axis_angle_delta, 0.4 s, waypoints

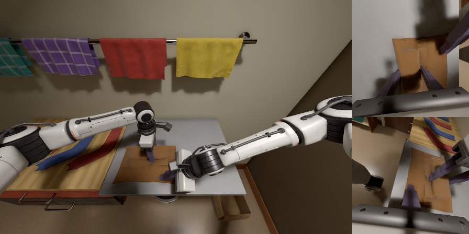R 350 53 779, 13 58 -81, 98 1 17, 0. L 468 113 779, 0 0 -100, -100 -1 0, 68. Base. Head 0 42. Camera 153 0 1298, 74 0 -67, 0 -100 0

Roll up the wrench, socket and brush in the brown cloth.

right position: -0.1 -1.7 1.8; rotation: -0.95 0.31 -0.01 0.2; gripper: 0.0
left position: 0.1 0.0 0.1; rotation: 0.00 -1.00 0.00 2.9; gripper: 6.4
base: 0.0 0.0 0.0
